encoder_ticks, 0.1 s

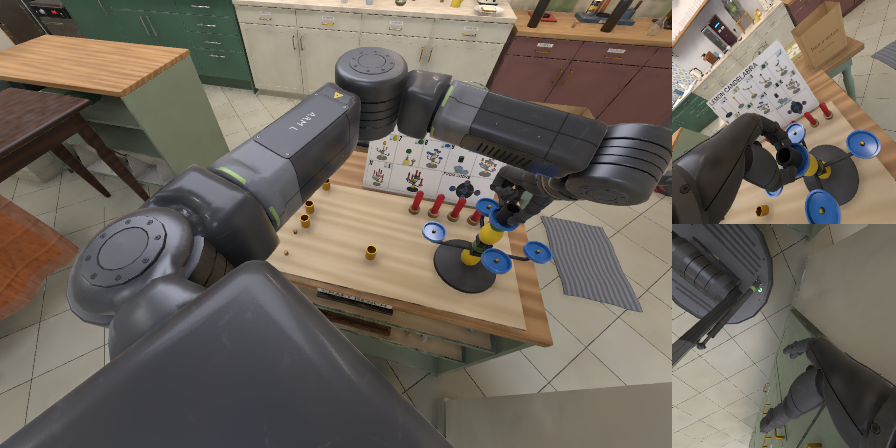R joints -32 12 1 117 0 -108 0, 38 -298 734, -86 -17 -48, 50 -9 -86, 96, tips 15 -12 123, 24 105 124, 6 106 125, -10 40 66, -21 39 60. L joints 95 11 -93 89 61 -101 109, 514 18 1075, 0 -1 -100, -83 -56 0, 28, tips 14 -24 124, 24 -67 125, 6 -68 125, -10 -40 66, -21 -39 60. Torso joints 371. Base. Head 44 53. Camera 45 47 1455, 43 42 -80, 69 -72 0
1682,2179,2054,3381,2052,820,2046,96,15,-12,123,24,105,124,6,106,125,-10,40,66,-21,39,60,3133,2176,987,3062,2737,902,3293,28,14,-24,124,24,-67,125,6,-68,125,-10,-40,66,-21,-39,60,371,0,0,2048,2548,2653

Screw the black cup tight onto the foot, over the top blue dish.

1682,2179,2053,3382,2051,818,2047,96,15,-12,123,23,106,124,6,106,125,-10,40,66,-22,39,61,3126,2280,997,3161,2708,1085,3027,10,16,-40,120,23,-59,123,6,-61,123,-10,-40,63,-21,-39,58,371,0,0,2048,2547,2653
